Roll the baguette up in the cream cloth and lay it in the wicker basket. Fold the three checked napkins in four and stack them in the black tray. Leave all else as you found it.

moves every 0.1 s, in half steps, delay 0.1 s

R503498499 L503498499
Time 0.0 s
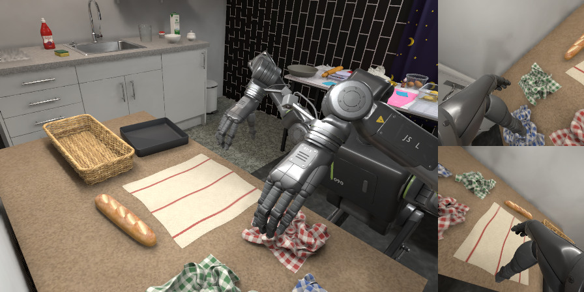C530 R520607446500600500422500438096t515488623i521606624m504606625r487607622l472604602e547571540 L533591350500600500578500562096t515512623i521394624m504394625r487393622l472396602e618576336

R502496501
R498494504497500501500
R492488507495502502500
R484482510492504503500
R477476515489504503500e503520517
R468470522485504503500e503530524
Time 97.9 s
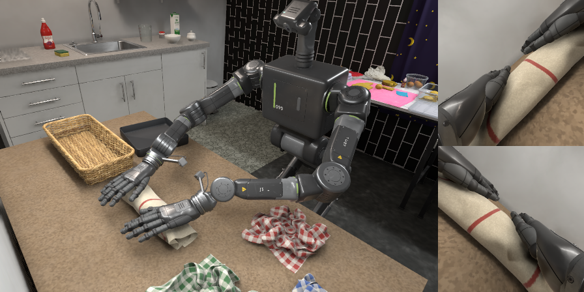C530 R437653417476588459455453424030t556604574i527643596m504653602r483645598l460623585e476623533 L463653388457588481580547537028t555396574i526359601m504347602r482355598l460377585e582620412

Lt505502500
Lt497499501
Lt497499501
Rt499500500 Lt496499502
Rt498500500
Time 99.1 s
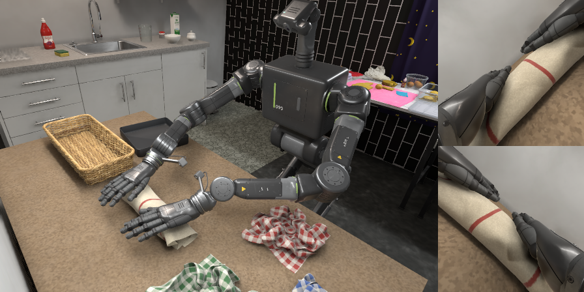C530 R437653417476588460455453424028t551605574i527643596m504653602r483645598l460623585e476623533 L463653388457588480580547537028t554396575i526359601m504347602r482355598l460377585e582620412

hold
Lt499499500
Rt499500501
Lt501500500
hold
Rt500499500 Lt501500500
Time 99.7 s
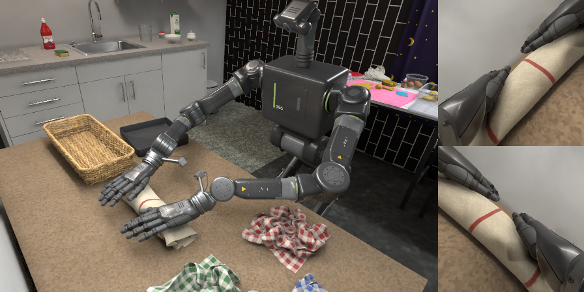C530 R437653417476588459455453424028t551605575i527643596m504653602r483645598l460623585e476623533 L463653388457588480580547537027t555396574i526359601m504347602r482355598l460377585e582620412

Lt501501500
Rt500500501
R500500500t501500500 L501494498t498500500
R502494501 L501482498
R501486503 L503464499t499500500
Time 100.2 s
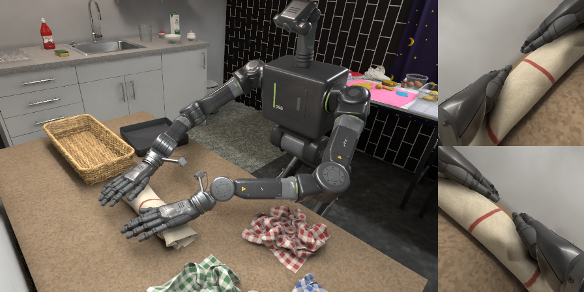C530 R437653417476588460455453424028t552605575i527643596m504653602r483645598l460623585e476623533 L463653388457588480580547537028t557396574i526359600m504347602r482355598l460377585e582620412

R501476503t499500500 L501448503
R502468501t502500500 L506440501501500498500
R502466501t504499500 L513440500504498493500
R502468501 L527446496505498489500
R502468501501502498500t503499500 L539450493506498488500
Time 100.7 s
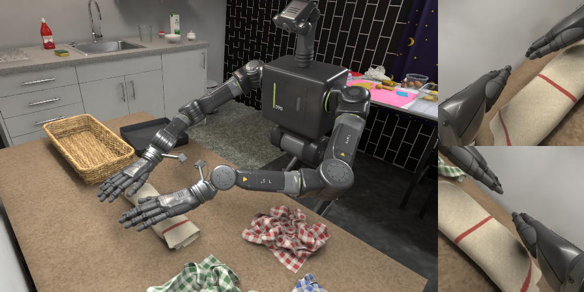C530 R437648417476588460455453424029t553605574i527643596m504653602r483645598l460623585e475621533 L464642388459589481581545538028t556396574i526359600m504347602r482355598l460377585e583615409

R504468500504504497500 L555452490505498487500
R508466497506508496500t501500500 L564452490504498488500e542464470
R511468497507508495500 L569456488505498489500
R515470497507508495500 L572460487506498488500
R517470497509508496500 L568462490506498488500
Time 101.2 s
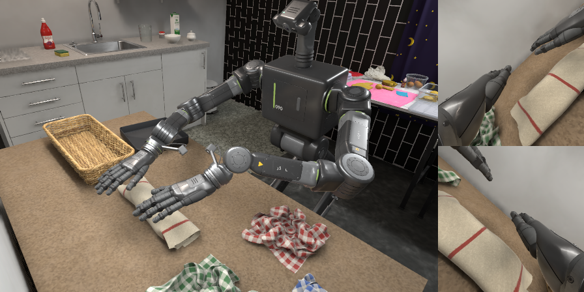C530 R438641417477590464450457425029t556604574i527643596m504653602r483645598l460623585e474618531 L477631385468593484584536541028t556396574i526359600m504347602r482355598l460377585e592606403

R520470497509510496500 L563462492505498489500
R520470497510510494500 L560462493505498489500
R518472496508510493500 L560464493505500489500
R519474494507508495500 L562466493505500491500
R519474494507508495500 L562466493505498491500
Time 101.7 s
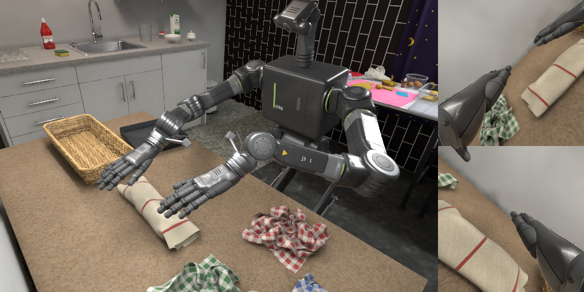C530 R442634416479594473442465426029t556604574i527643596m504653602r483645598l460623585e475613525 L493623383477597488586526544028t556396574i526359600m504347602r482355598l460377585e603601398

R519474494509508496500 L562466493505498491500
R519474494508508493500 L562468493505498491500
R517474493508508493500 L564470494505498491500
R518476491508508493500 L563470496505498491500
R518476491508508493500 L564472494505500491500e543476495
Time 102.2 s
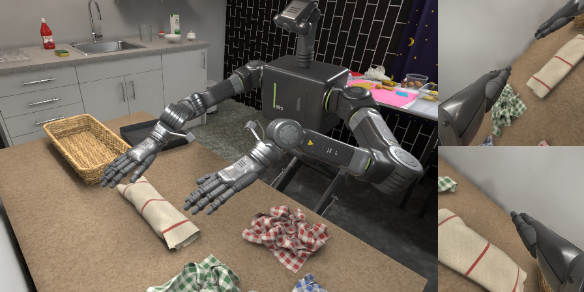C530 R447629414482596480436474428029t556604574i527643596m504653602r483645598l460623585e477608519 L509615381484598491587518546029t556396574i526359600m504347602r482355598l460377585e613596396

R518478491508508493500e512470468 L565474495505500491500
R518478491505508494500 L563476496505498491500
R515480492505508494500 L555478497504498493500
R514488494505506496500 L546484499503498495500
R509488496504504497500 L532488499502500496500
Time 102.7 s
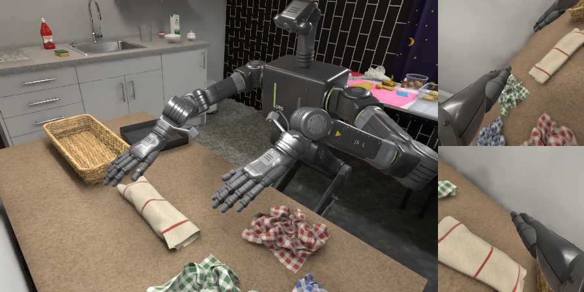C530 R451624412487598487430482431029t556604574i527643596m504653602r483645598l460623585e480602512 L524610380491599495587511548029t556396574i526359600m504347602r482355598l460377585e624591396

L517492502502500496500
R502496501501500498500 L508494502
hold
hold
Li500500499
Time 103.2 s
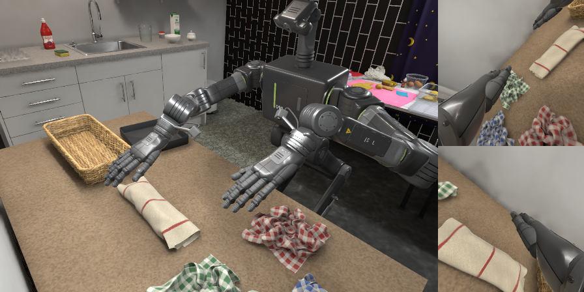C530 R453623411488599490428484432029t556604574i527643596m504653602r483645598l460623585e481600509 L529608379493600496587508548029t556396574i526359600m504347602r482355598l460377585e627590396

hold
R500496504 L500498504i500500499
Li501496495
hold
R500498504
hold
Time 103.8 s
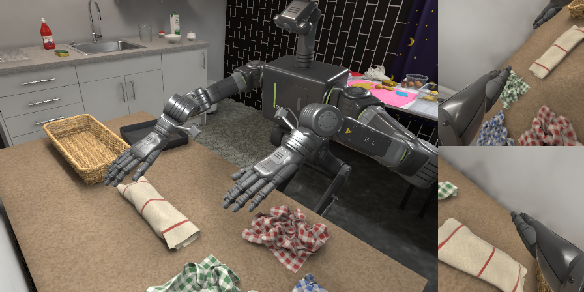C530 R453622411488599490428484432029t556604574i527643596m504653602r483645598l460623585e481600509 L529608379493600496587508548028t556396574i527360601m504347602r482355598l460377585e628590396

Li500497496
Ri500500501
Rt510492504i499496506m500498503
Rt522467521i497484516m500487512r501495506l500499502
Rt514438538i496476520m500471519r502486512l503494507
Rt479416545i496470520m500469517r504473519l507488512
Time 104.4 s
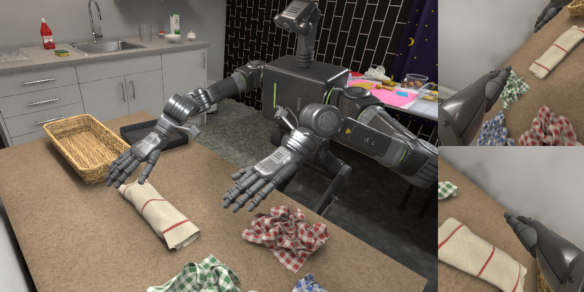C530 R453623411488599490428484432039t573585587i525633608m504644610r483642601l461622586e481601510 L529608379493600496587508548028t556396574i526360601m504347602r482355598l460377585e627590396

Rt441416529i497479512m500471511r503476514l509487512
Rt451446511i498487506m500481505r502484508l507491507
Rt469473498r501488505l504496503
Rt488490497l502496503
hold
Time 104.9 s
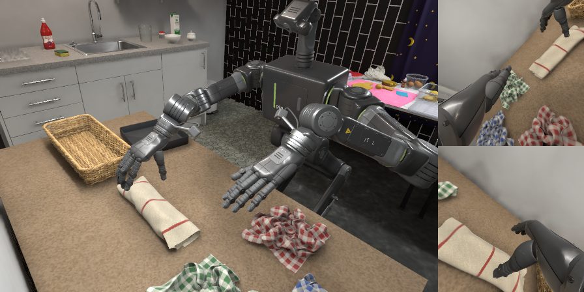C530 R453623411488599490428484432096t520490624i521606624m505607625r487610620l470608600e481601510 L529608379493600496587508548028t556396574i526360601m504347602r482355598l460377585e627590396

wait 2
Rt499500500
Li500496495
Lt509506503i500501500m500502502
Lt522529519i498512511m500511511r501505505l500501501
Lt515559537i496525519m500525517r503515513l503504505
Lt483583545i496525516m499531517r504522517l506508509
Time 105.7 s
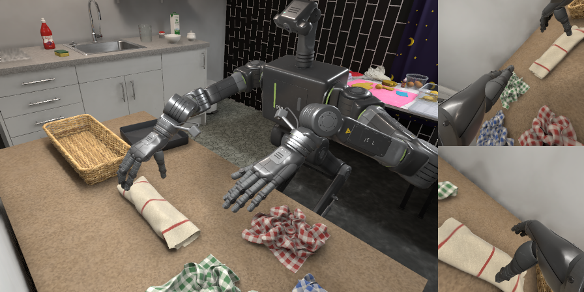C530 R453623411488599490428484432096t515488623i521606624m505607625r487608621l472605602e481601510 L529608379493600496587508548032t567405579i526365606m504350606r482357599l460378586e627590396

Lt445585531i497520510m499529512r504522514l510515514
Lt446558512m500520506r503523511l507511510
Lt470530499m500513503l504506505
Lt489511497l502504503
Lt494504499
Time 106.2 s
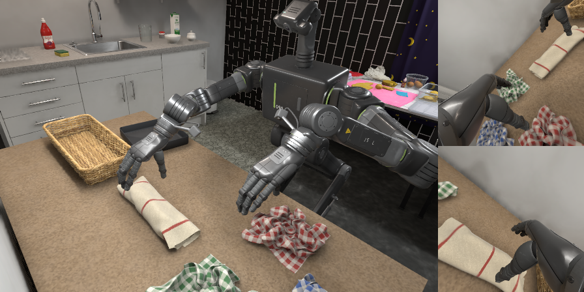C530 R453623411488599490428484432096t515488623i521606624m505607625r487608621l472605602e481601510 L529609379493600496587508548096t521509624i521398625m504391625r488391621l470392600e627590396

hold
Lt497500500
hold
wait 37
R502504501t500508502i500493502m499497500r500497500l500498501
R503512499500502500500t500510502i500491502m499491500r500491500l501494504
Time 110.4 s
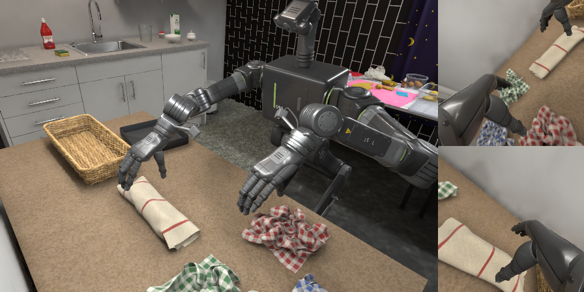C530 R453623411488599490428484432096t515488623i521606624m505607625r487608621l472605602e481601510 L529608379493600496587508548096t515512623i521399626m504394625r488393622l472395602e627590396

R502524496t500508501i500492501m500488500r500488500l501491504
R503530495501504498500t500505500m500489500r500490500
R503534495t500503500i500497500m500495500
R505536496501504498500t500503500i500497500m500498500l499500500
R501538498i500499500
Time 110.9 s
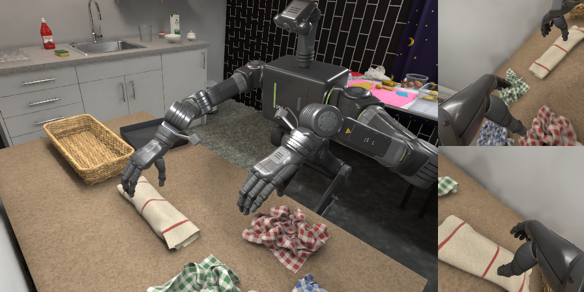C530 R453629410489599490427486433081t515499625i521596626m504593625r487594621l473592608e482603508 L529609379493600496587508548096t515512623i521399626m504394625r488393622l472395602e627590396

R503540499t500509501i500497501m500497500
R503538499t500499500i500501500m500500499
R504538502t500506500i500497500m500498500
R501534503t500497499i500502499m500501500
R501528503t500499500m500499501r500497500l500501500
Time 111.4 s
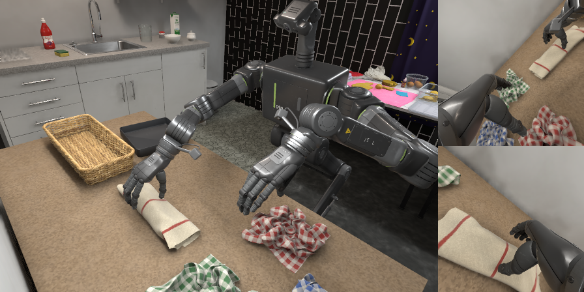C530 R454639409489599491426486434074t515503625i521593626m504592625r487593622l473591608e484608508 L529608379493600496587508548096t515512623i521399626m504394625r488393622l472395602e627590396

R502520501t500496499i500500499m500501500r500499500l500503499
R503516504t500498500
Rr500501500
hold
hold
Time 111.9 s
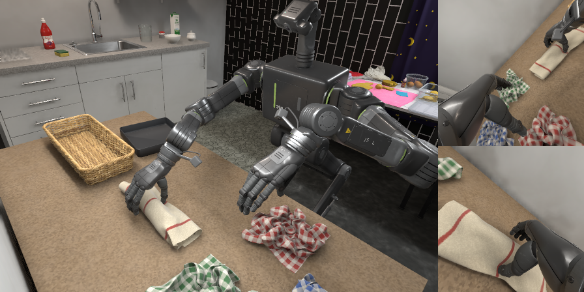C530 R454644409489599491426486434077t515500624i521592625m504592625r487592622l473594607e485610508 L529608379493600496587508548096t515512623i521399626m504394625r488393622l472395602e627590396

hold
Rt501502500
hold
hold
Rt501501500
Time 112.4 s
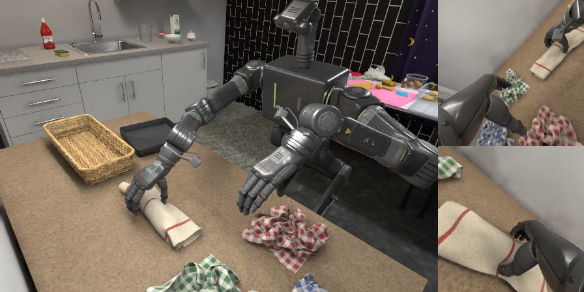C530 R454644409490599491426486434076t515501624i521592625m504592625r487592622l473594607e485610508 L529609379493600496587508548096t515512623i521399626m504394625r488393622l472395602e627590396

Rt501502500i500498500m500499500r500499500
Rt500506500i500493500m500495500r500495500l500496502
hold
Rt500506500i500494500m500495500r500495500
Rt500505500i500494500m500495500r500495500l500494501
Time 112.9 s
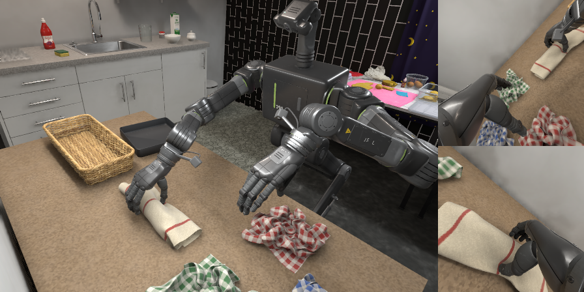C530 R454644409489599491426486434068t515504624i521586625m504588625r487588622l473591609e485610508 L529608379493600496587508548096t515512623i521399626m504394625r488393622l472395602e627590396

Rt501505500i500494500m500495500r500495500
Rt501505500i500494500m500495500r500495500l500495500
Rt501506500i500495500m500495500r500495500l500497500
Rt501506500i500496500m500495500r500495500l500497500
Ri500495500m500495500r500495500l500496500
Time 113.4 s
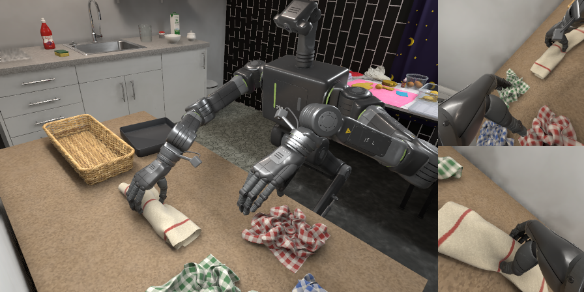C530 R454644409489599491426486434056t514509624i521578625m504581625r487581622l473583609e485610508 L529608379493600496587508548096t515512623i521399626m504394625r488393622l472395602e627590396

Rt501506500m500495500r500495500
Rt501501500m500495500r500495500l500497500
Ri500495500m500494500r500495500l500497500
Rr500495500l500496500
Ri500495500m500494499r500495500
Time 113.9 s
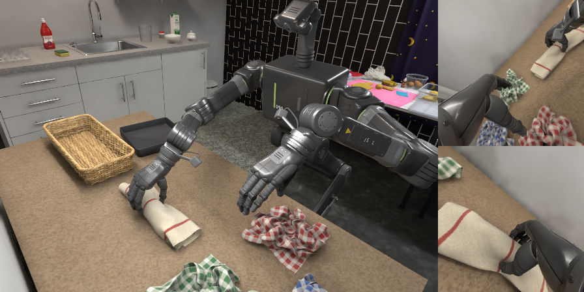C530 R454644409489599491426486434053t515507624i521576625m504576626r487574622l473578610e485610508 L529608379493600496587508548096t515512623i521399626m504394625r488393622l472395602e627590396

Rt500503500i500495500m500494499r500494500l500496500
Ri500494500m500494500r500494500l500496500
Ri500494500m500494500r500494499l500496500
Rt500504500i500493499m500493499r500493499l500496500
Ri500492500m500495499r501493499l500495500
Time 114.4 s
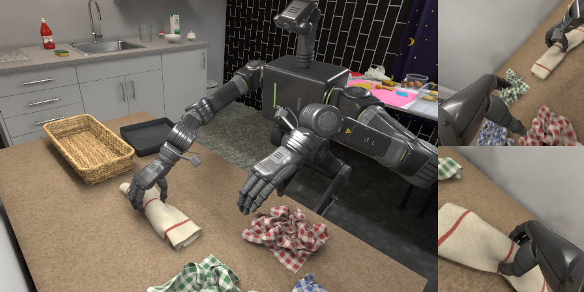C530 R454644409489599491426486434053t515504624i521572626m504572626r487570622l472572609e485610508 L529608379493600496587508548096t515512623i521399626m504394625r488393622l472395602e627590396

Rt499508500i500496499m500497498l500495500
Rt499515500i500493498m501495498r501497499
R501502503t500523499i500489497m501493498r500496499l500498500
Rt500525498
Rr500496499
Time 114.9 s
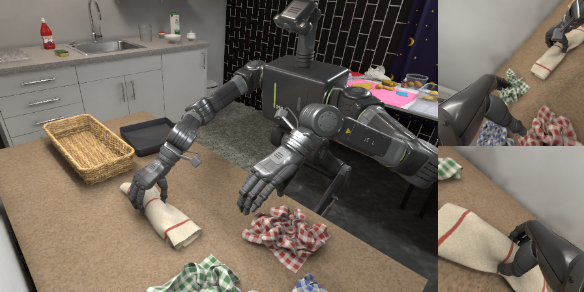C530 R454644409489599491426486434052t516503624i521570626m504570626r487568622l472566610e485610508 L529608379493600496587508548096t515512623i521399626m504394625r488393622l472395602e627590396

Rt500524499
hold
hold
hold
hold
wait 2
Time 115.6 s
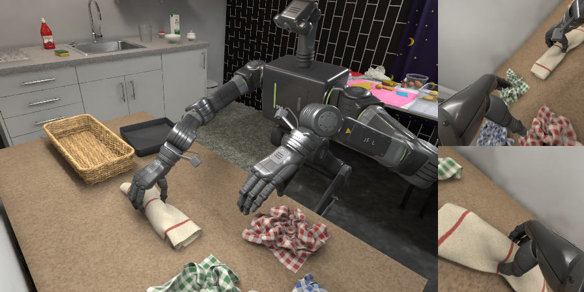C530 R454644409489599491426486434052t516503624i521570626m504570626r487568622l472565610e485610508 L529608379493600496587508548096t515512623i521399626m504394625r488393622l472395602e627590396

hold
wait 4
R501494503
R501486503
R501476503498502499500
R501464503i500489497e493480496
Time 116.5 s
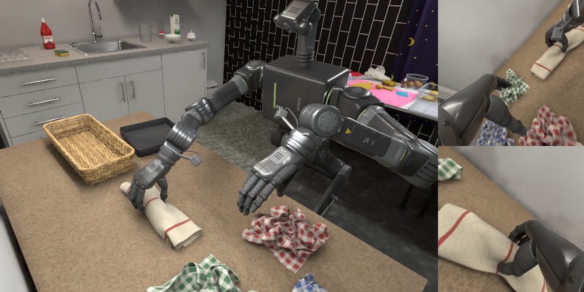C530 R454643409489599491426486434051t517504624i521570626m504570626r487568622l472565610e485610508 L529609379493600496587508548096t515512623i521399626m504394625r488393622l472395602e627590396

R500458504
R500454504
R500454504
R503454504499500502500
R502456505
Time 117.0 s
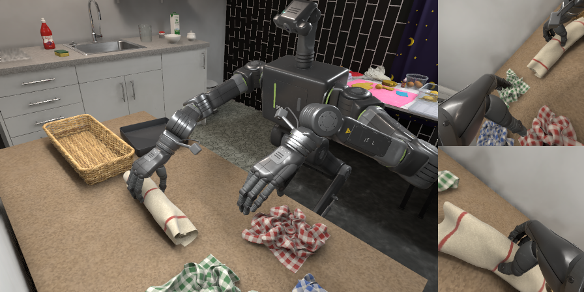C530 R454633409490599491425486435051t517504624i521570625m504570626r487568622l472565610e483605508 L529608379493600496587508548096t515512623i521399626m504394625r488393622l472395602e627590396

R501456507496500503500
R499458511
R499456511
R497458510499500502500
R497460510498500504500
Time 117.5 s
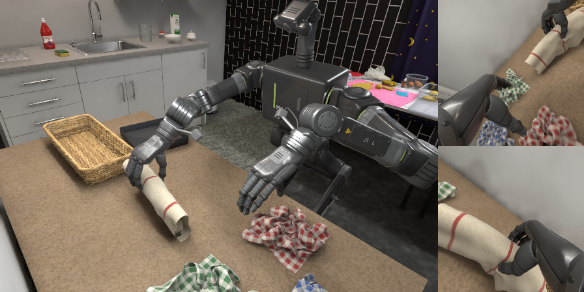C530 R454623410488599489426484435051t517504624i521570625m504570626r487568622l472565610e482602508 L529608379493600496587508548096t515512623i521399626m504394625r488393622l472395602e627591396

R493462514498500504500
R488462519
R485462521497500501500
R484464523497500501500
R485470524e485486517
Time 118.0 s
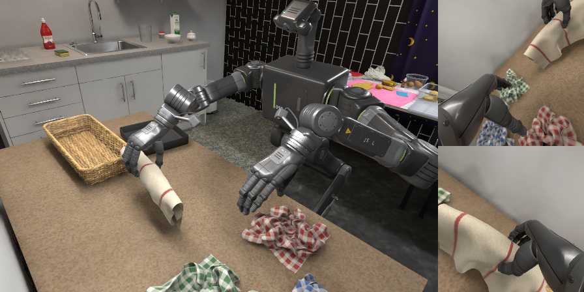C530 R451614413486598487426481436051t517504624i521570625m504570626r487568622l472565610e479599510 L529608379493600496587508548096t515512623i521399626m504394625r488393622l472395602e627591396

R486476522499500502500
R488480519
R492484512
R496490507
hold
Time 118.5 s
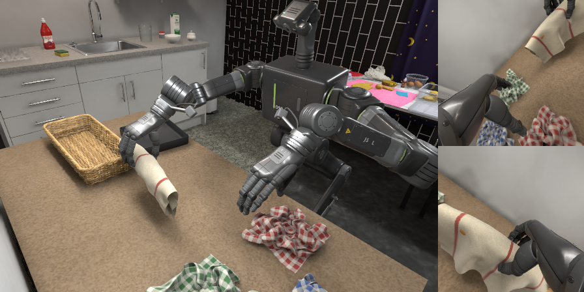C530 R448610417485598486426480436050t517504624i521570625m504570626r487568622l472565610e476596514 L529608379493600496587508548096t515512623i521399626m504394625r488393622l472395602e627591396

hold
hold
hold
hold
hold
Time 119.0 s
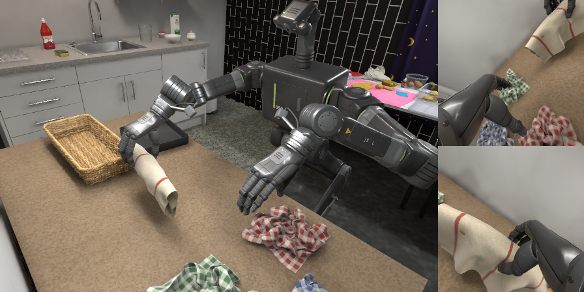C530 R448610417485598487426480436050t517504624i521570625m504570626r487568622l472565610e476596514 L529608379493600496587508548096t515512623i521399626m504394625r488393622l472395602e627591396

hold
hold
R494492512499500502500
R485488521
R472482533497500501500
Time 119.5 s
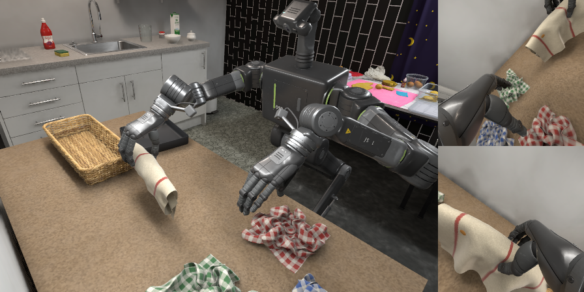C530 R447609418484598486426479436050t517504624i521570625m504570626r487568622l472565610e476596514 L529609379493600496587508548096t515512623i521399626m504394625r488393622l472395602e627591396

R466478539497500501500
R459474544496498503500
R457474548
R455478549499500502500
R455484549499500502500
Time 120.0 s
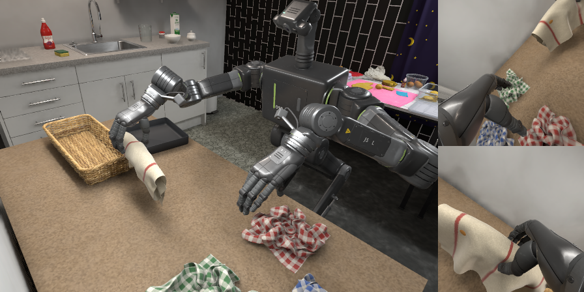C530 R438605427483597484427477435050t517504624i521570625m504570626r487568622l472565610e471596522 L529608379493600496587508548096t515512623i521399626m504394625r488393622l472395602e627591396

R453490548498500504500
R452494550e483500543
R450496549497500501500e485500542
R450496549497500501500e486500540
R451498547
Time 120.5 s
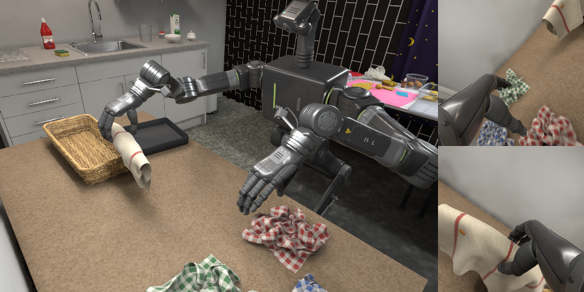C530 R426603438481597483428475436050t517504624i521570625m504570626r487568622l472565610e467596532 L529608379493600496587508548096t515512623i521399626m504394625r488393622l472395602e628591396

R451498547498500504500
R451498547
R449496548
R449496548497500501500
R449496546
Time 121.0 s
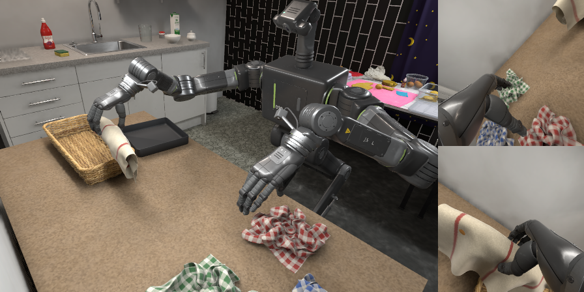C530 R413603449480596482428473436050t517504624i521570625m504570626r487568622l472565610e464597541 L529608379493600496587508548096t515512623i521399626m504394625r488393622l472395602e628591396

R448498545498500504500
R449498543
R449498543
R449496543497500501500
R448498541496502503500
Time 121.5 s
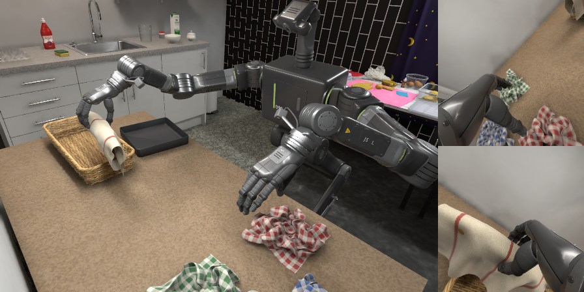C530 R400603460478596481429471436050t517504624i521569625m504570626r487568622l472565610e463597547 L529608379493600496587508548096t515512623i521399626m504394625r488393622l472395602e627591396

R446502540
R445504537498500504500
R445504537498500504500
R450504533498500504500
R459504526
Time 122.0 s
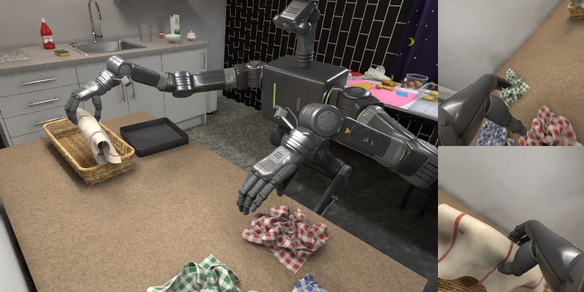C530 R386605469476595479429468437050t517504624i521569625m504570626r487568622l472565610e463596549 L529608379493600496587508548096t515512623i521399626m504394625r488393622l472395602e627591396

R470502518
R480500512499500502500
R492498507
hold
hold
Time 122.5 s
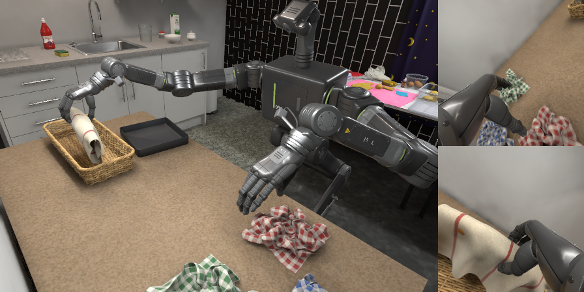C530 R380606472475594478430467437050t517504624i521569625m504570626r487568622l472565610e463595548 L529608379493600496587508548096t515512623i521399626m504394625r488393622l472395602e627591396

hold
hold
hold
hold
R503496499
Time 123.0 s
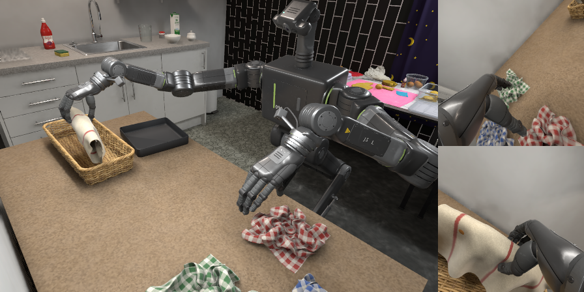C530 R380606472475594478429467437050t517504624i521569625m504570626r487568622l472565610e463595548 L529608379493600496587508548096t515512623i521399626m504394625r488393622l472395602e627591396

hold
hold
hold
hold
hold
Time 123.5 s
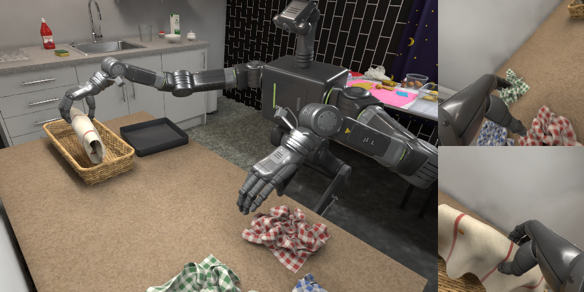C530 R380606472475594478429467437050t517504624i521569625m504570626r487568622l472565610e463595548 L529608379493600496587508548096t515512623i521399626m504394625r488393622l472395602e627591396

hold
hold
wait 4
R495498504
R489498508497500501500
R480498512
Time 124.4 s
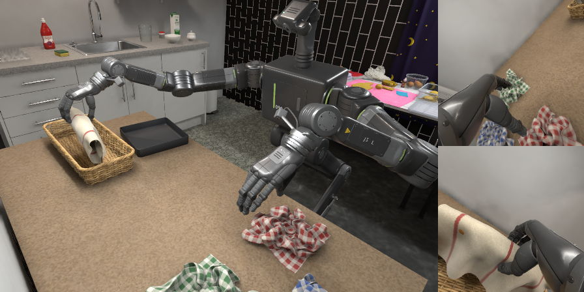C530 R380606472475594478429467437050t517504624i521569625m504570626r487568622l472565610e463595548 L529608379493600496587508548096t515512623i521399626m504394625r488393622l472395602e627591396

R475500514496500503500
R472504515498498504500
R472506515497498505500
R473508513
R476510512496500503500
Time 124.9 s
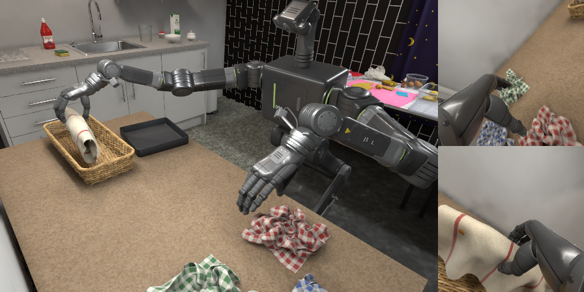C530 R373607475474593476431464437050t517504624i521569625m504570626r487568622l472565610e463593546 L529608379493600496587508548096t515512623i521399626m504394625r488393622l472395602e627591396

R479512510495500504500t499523498
R482514509
R484518505498500504500
R486518502498500504500i499489498m500493498l500499500
R487524503498500504500
